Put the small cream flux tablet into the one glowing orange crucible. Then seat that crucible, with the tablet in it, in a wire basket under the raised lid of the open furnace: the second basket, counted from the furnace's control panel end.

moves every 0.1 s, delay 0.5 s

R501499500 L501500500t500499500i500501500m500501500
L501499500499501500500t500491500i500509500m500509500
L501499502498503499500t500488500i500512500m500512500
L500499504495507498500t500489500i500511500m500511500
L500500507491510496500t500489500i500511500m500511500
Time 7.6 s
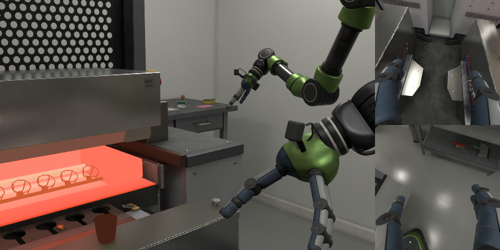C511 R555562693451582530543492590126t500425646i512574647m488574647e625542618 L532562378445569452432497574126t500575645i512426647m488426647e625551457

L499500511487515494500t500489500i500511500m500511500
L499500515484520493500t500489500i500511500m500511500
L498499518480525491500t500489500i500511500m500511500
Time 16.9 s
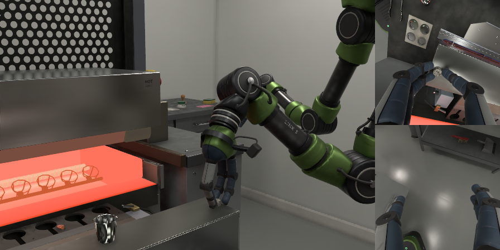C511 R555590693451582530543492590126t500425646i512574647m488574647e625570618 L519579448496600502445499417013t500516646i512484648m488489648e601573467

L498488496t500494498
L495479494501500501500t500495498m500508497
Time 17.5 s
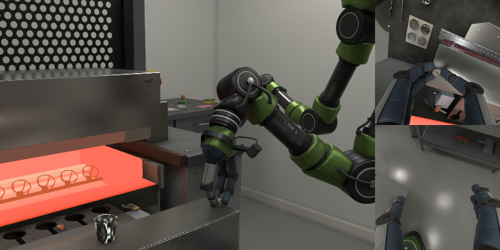C511 R555590693451582530543492590126t500425646i512574647m488574647e625570618 L519579448497600502445500417009t500514644i512486647m488488647e601573467

L465469470505500507500
L460477465505500508500
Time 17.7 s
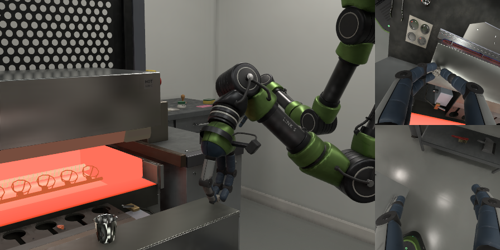C511 R555590693451582530543492590126t500425646i512574647m488574647e625570618 L518576448497600502445500417007t500514645i512491645m488488647e598572466

L456486462505500508500
L453491461505500508500t500495498i500502499m500507497
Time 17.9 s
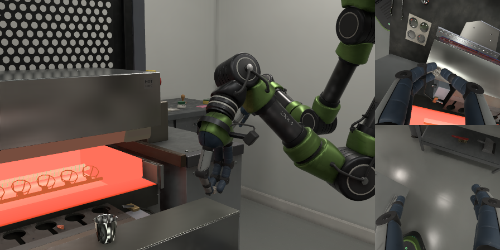C511 R555590693451582530543492590126t500425646i512574647m488574647e625570618 L516570446494600504445500417008t500514645i512490646m488489647e594570465

L452495460505500508500m500508497
L452496460505500508500t500494498i500503499
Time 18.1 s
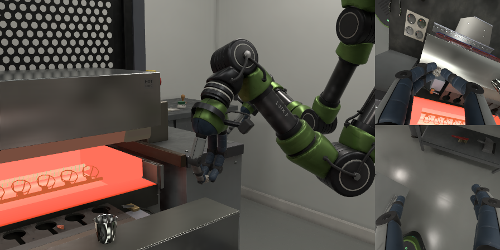C511 R555590693451582530543492590126t500425646i512574647m488574647e625570618 L511563442491599506445500417008t500514645i512490646m488489647e588567462

L456497463504500508500
L461497468503500508500
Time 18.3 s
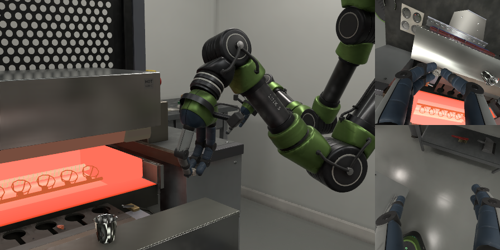C511 R555590693451582530543492590126t500425646i512574647m488574647e625570618 L504559437487599509445501417008t500514645i512490646m488489647e583563459

L471498476502500506500m500509496
L480498483502500505500
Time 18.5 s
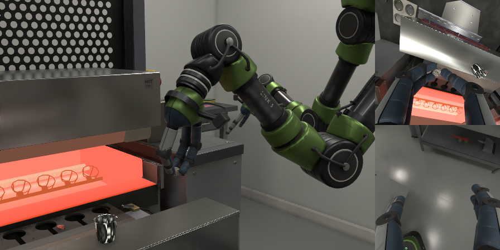C511 R555590693451582530543492590126t500425646i512574647m488574647e625570618 L496557430483598512445501417008t500514645i512490646m488489647e578559454

L490499490
Lt500495498i500502499m500507497
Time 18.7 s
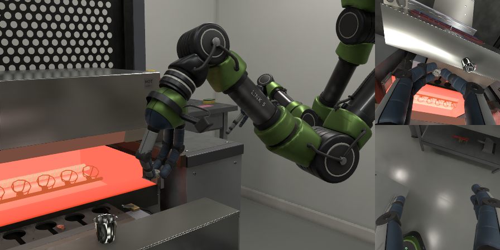C511 R555590693451582530543492590126t500425646i512574647m488574647e625570618 L488556424479597515444501417007t500514645i512490646m488489647e574555450

Lt500497499i500501500m500506498
hold
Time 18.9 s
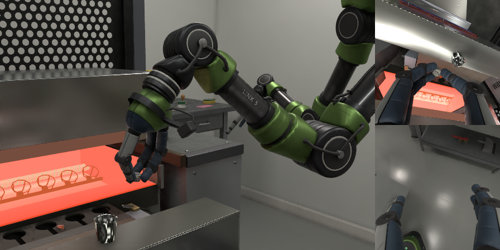C511 R555590693451582530543492590126t500425646i512574647m488574647e625570618 L480556418475595518444501417007t500514645i512491646m488489647e571551446

hold
Lt500496499
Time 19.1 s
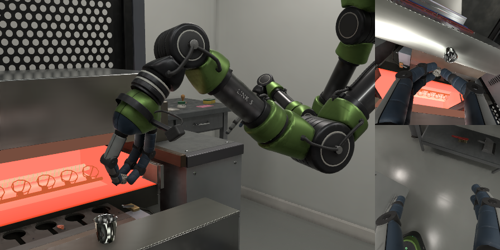C511 R555590693451582530543492590126t500425646i512574647m488574647e625570618 L476555415473594519444501417007t500514645i512491646m488489647e570549444

L501499500
L500499501
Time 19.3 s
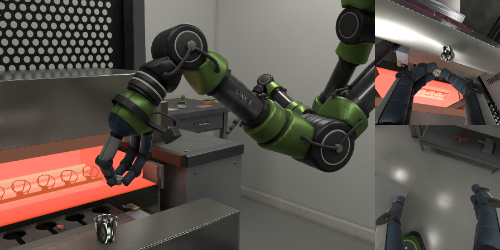C511 R555590693451582530543492590126t500425646i512574647m488574647e625570618 L475555413472594519444500417007t500514645i512491646m488489647e569548444

hold
hold
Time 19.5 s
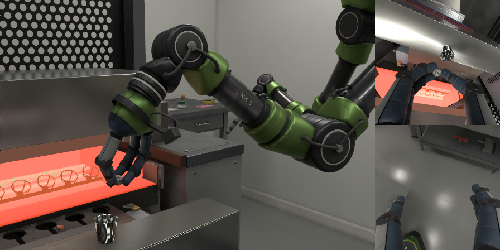C511 R555590693451582530543492590126t500425646i512574647m488574647e625570618 L475555413471594519444500417008t500515645i512490646m488489647e569548444

hold
hold
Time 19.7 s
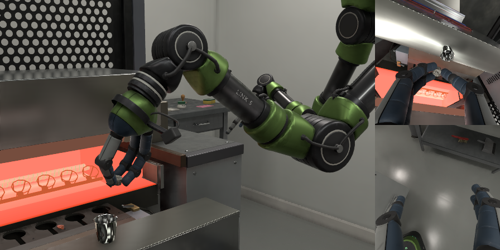C511 R555590693451582530543492590126t500425646i512574647m488574647e625570618 L475555413471594519444500417008t500515645i512491646m488489647e569548444

L501501498
L500503497
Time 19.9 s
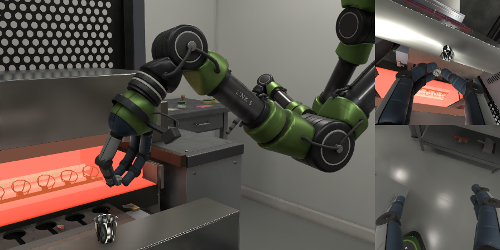C511 R555590693451582530543492590126t500425646i512574647m488574647e625570618 L475555414471594519444500417008t500515645i512491646m488489647e569548444

L497508495
L495512493
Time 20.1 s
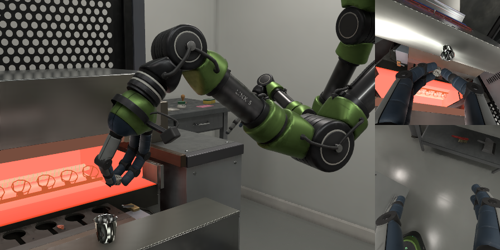C511 R555590693451582530543492590126t500425646i512574647m488574647e625570618 L474555414471594519444500417008t500515645i512491646m488489647e569548444

L494516491
L493518490
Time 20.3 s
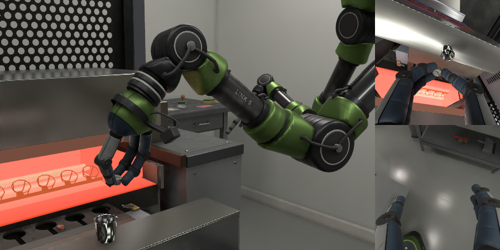C511 R555590693451582530543492590126t500425646i512574647m488574647e625570618 L474555414471594519444500417008t500515645i512491646m488489647e569548444

L494518491
L496516493
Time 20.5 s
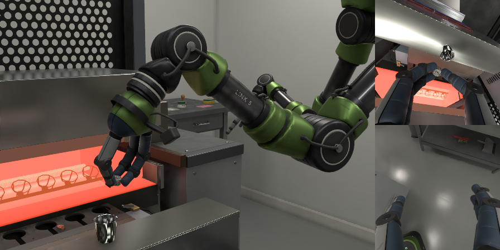C511 R555590693451582530543492590126t500425646i512574647m488574647e625570618 L474556413471594519444500417008t500515645i512491646m488489647e569548444

L498513495
L500510498
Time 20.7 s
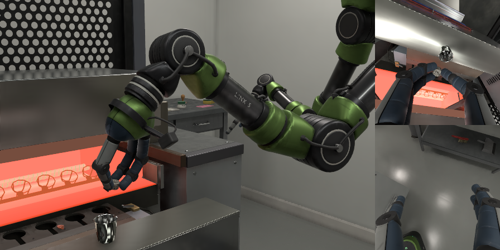C511 R555590693451582530543492590126t500425646i512574647m488574647e625570618 L473558412471594519444500417008t500515645i512491646m488489647e569548444

L501506499
hold
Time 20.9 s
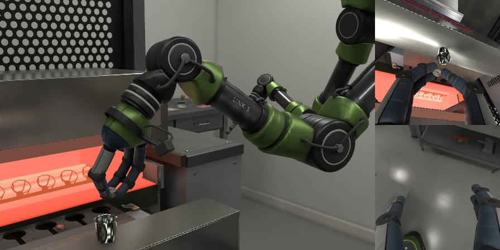C511 R555590693451582530543492590126t500425646i512574647m488574647e625570618 L472561411471594519444500417008t500515645i512491646m488489647e569548443

L501501499
L501500499
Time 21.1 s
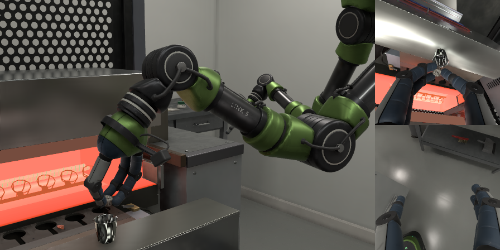C511 R555590693451582530543492590126t500425646i512574647m488574647e625570618 L471564410471594519444500417008t500515645i512491646m488489647e569548443

hold
hold
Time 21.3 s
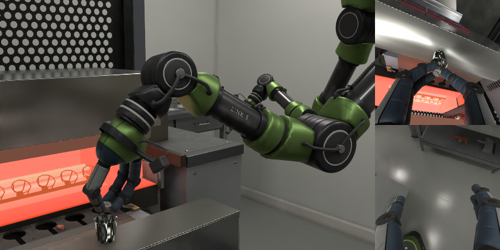C511 R555590693451582530543492590126t500425646i512574647m488574647e625570618 L470566409471594519444500417008t500515645i512491646m488489647e570548443

Lt500498500m500503499
L501499500501500501500t500501500i500501500m500501500
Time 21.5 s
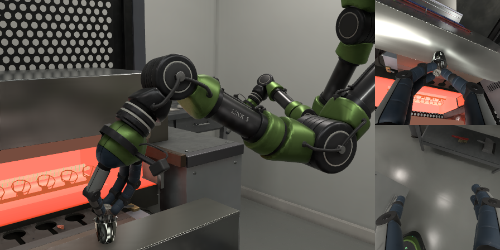C511 R555590693451582530543492590126t500425646i512574647m488574647e625570618 L470567409471594519444500417008t500515645i512491646m488489647e570549443

L501499500501500502500t500501500i500498500m500498500
L502499499502500503500t500503500i500497500m500497500
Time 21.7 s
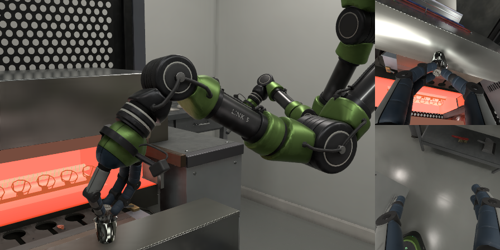C511 R555590693451582530543492590126t500425646i512574647m488574647e625570618 L470567409471594519444500417008t500515645i512491646m488489647e570549443

L502499499502500504500t500504500i500495500m500496500
L502500499503500504500t500508500i500489500m500490500
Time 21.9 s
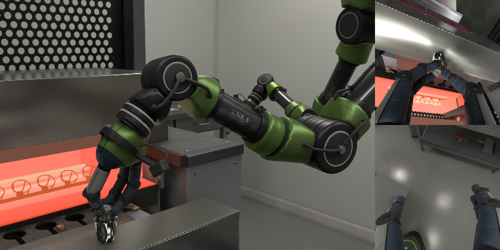C511 R555590693451582530543492590126t500425646i512574647m488574647e625570618 L470567409471594519444500417008t500515645i512491646m488489647e570549443

L502500499503500505500t500515500i500482501m500483500
L502500499504500505500t500516500i500480501m500481500
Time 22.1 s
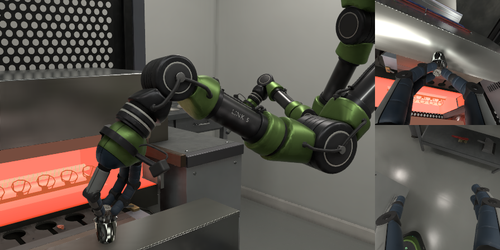C511 R555590693451582530543492590126t500425646i512574647m488574647e625570618 L470567409471594519444500417009t500516645i512491646m488489647e570549443

L502499500504500505500t500511500i500485500
L501499499503500505500
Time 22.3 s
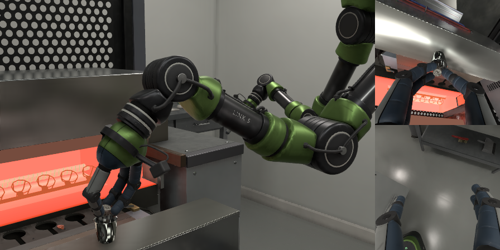C511 R555590693451582530543492590126t500425646i512574647m488574647e625570618 L470567409470593520444500417011t500517645i512489646m488487647e571549443

L502500499503500505500
L502501499503500505500
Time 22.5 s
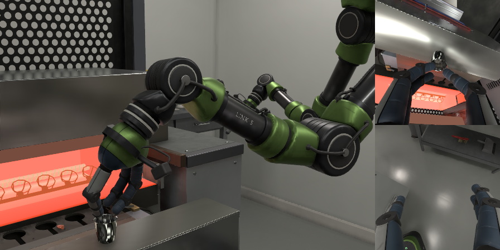C511 R555590693451582530543492590126t500425646i512574647m488574647e625570618 L470567409467592522444500417018t500520645i512486646m488484647e572550442

L502501499504500505500
L501502499503500505500
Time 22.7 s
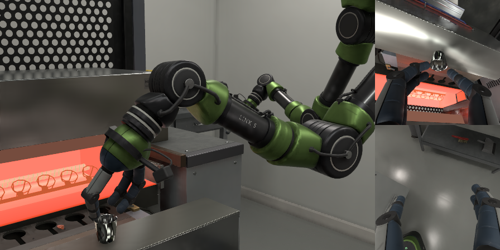C511 R555590693451582530543492590126t500425646i512574647m488574647e625570618 L471567409466591523444500417033t500527646i512477647m488476647e573551442

L502505499503500504500
L502508499503500504500
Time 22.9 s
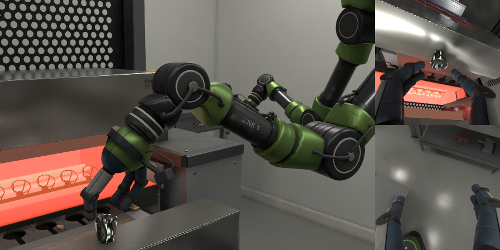C511 R555590693451582530543492590126t500425646i512574647m488574647e625570618 L470567409462589525444500417051t500535646i512467647m488466647e574552442

L502509499503500504500
L502509500503500505500
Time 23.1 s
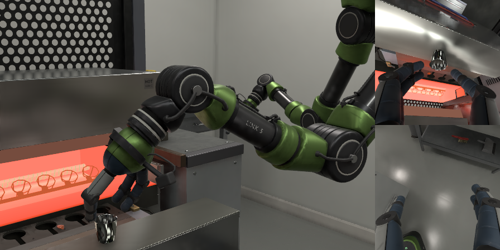C511 R555590693451582530543492590126t500425646i512574647m488574647e625570618 L471567409460588527444500417052t500535646i512466646m488466647e575553442

L501508500503500504500
L501508500503500504500
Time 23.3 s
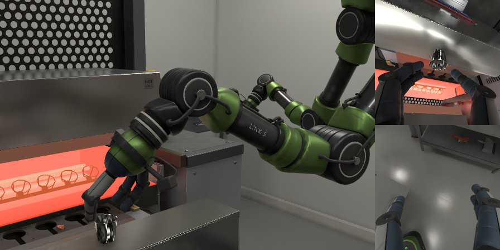C511 R555590693451582530543492590126t500425646i512574647m488574647e625570618 L471567409457586529444500417052t500535646i512466646m488465647e576554441

L501505499
L502504499
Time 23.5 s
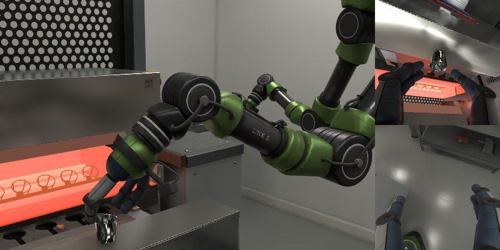C511 R555590693451582530543492590126t500425646i512574647m488574647e625570618 L471569409455584530444500417052t500535646i512465646m488465647e577555441

hold
L501500500500500501500
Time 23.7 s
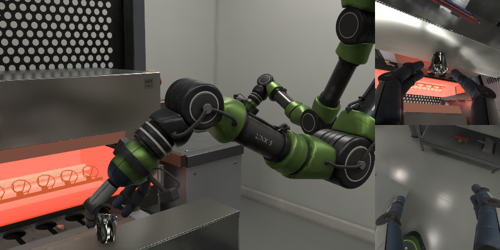C511 R555590693451582530543492590126t500425646i512574647m488574647e625570618 L471570408453583531444500417052t500535646i512465646m488465647e579556441

hold
hold
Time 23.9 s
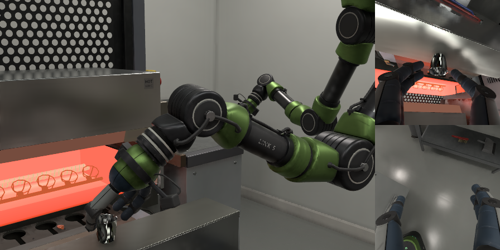C511 R555590693451582530543492590126t500425646i512574647m488574647e625570618 L471572409451581533444500417052t500535646i512465646m488465647e580557441

hold
Lt500495500i500505500m500506499
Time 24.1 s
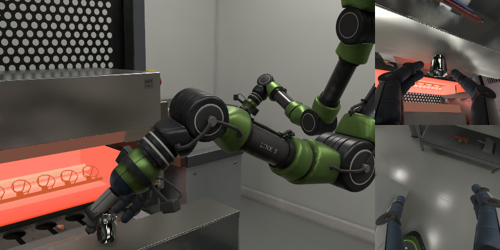C511 R555590693451582530543492590126t500425646i512574647m488574647e625570618 L471572409451580533444500417052t500535646i512465646m488465647e581557441

hold
Lt500495500i500505500
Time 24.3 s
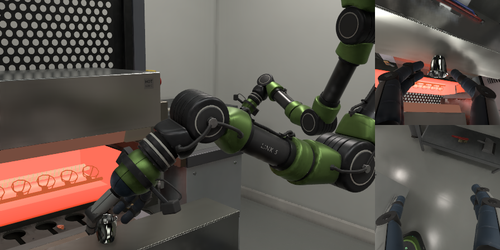C511 R555590693451582530543492590126t500425646i512574647m488574647e625570618 L471573408450580534444500417052t500535646i512465646m488465647e581557441

Lt500495500i500505500m500505500
Lt500495500i500505500m500504500
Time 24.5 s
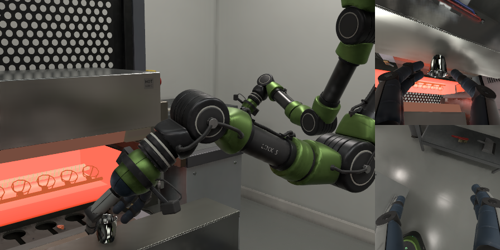C511 R555590693451582530543492590126t500425646i512574647m488574647e625570618 L471573409450580533444500417052t500535646i512465646m488465647e581558442

Lt500495500i500505500m500504500
Lt500495500i500505500m500504500
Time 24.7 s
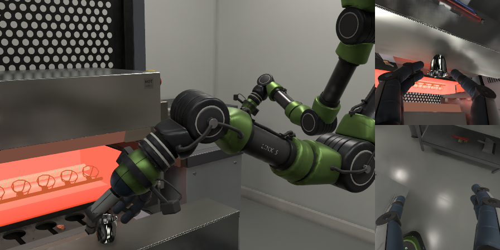C511 R555590693451582530543492590126t500425646i512574647m488574647e625570618 L471573409450580533444500417051t500534646i512466646m488466647e581558442

Lt500495500i500505500m500504500
Lt500500499i500505500m500499500
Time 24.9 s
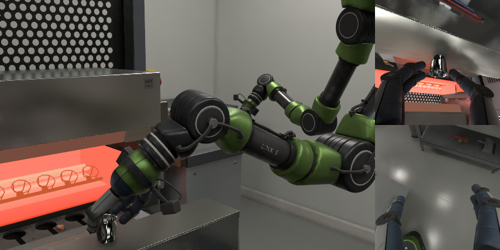C511 R555590693451582530543492590126t500425646i512574647m488574647e625570618 L471573409450580533444500417043t500531646i512470646m488470646e581558442

Lt500501500i500505500
Lt500496499i500501500m500502500
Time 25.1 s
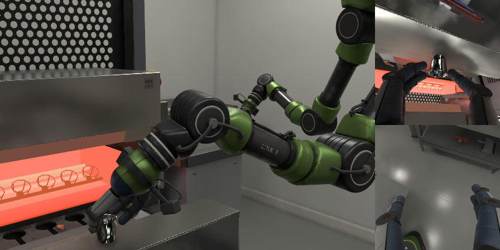C511 R555590693451582530543492590126t500425646i512574647m488574647e625570618 L471573409450580533444500417038t500528646i512472646m488473646e581558442

Lt500492498i500502499m500505499
hold
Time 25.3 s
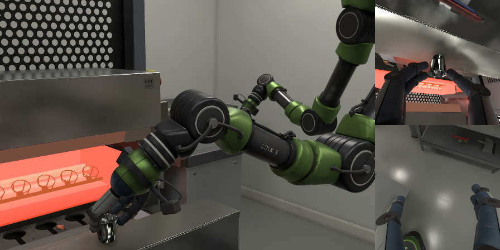C511 R555590693451582530543492590126t500425646i512574647m488574647e625570618 L471573409450580533444500417034t500526646i512475646m488474646e581558442

Lt500495499m500504499
L501499500t500495499i500504499m500505499
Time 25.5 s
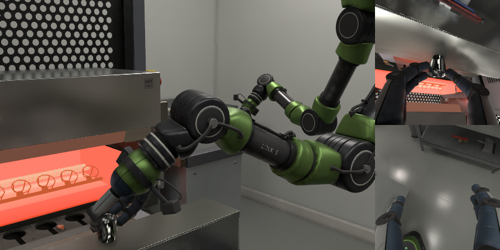C511 R555590693451582530543492590126t500425646i512574647m488574647e625570618 L471573409450580533444500417032t500525646i512477647m488474647e581558442

L501496500t500494499i500505499m500506499
L501492503501500501500
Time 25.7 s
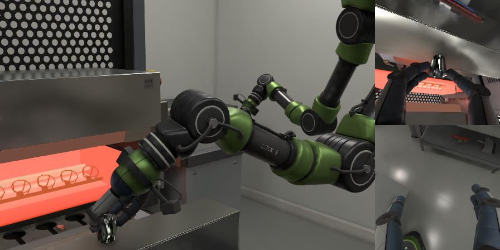C511 R555590693451582530543492590126t500425646i512574647m488574647e625570618 L471573409450580533444500417033t500526646i512478647m488474647e581558442

L499486508502501502500
L497483517505503505500
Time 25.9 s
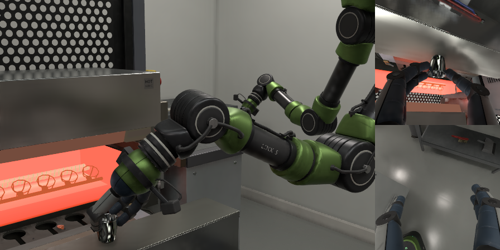C511 R555590693451582530543492590126t500425646i512574647m488574647e625570618 L471573409450580533444500417030t500523645i512477647m488474647e581558442

L495480528507505508500
L493482539510506511500t500497500m500501500
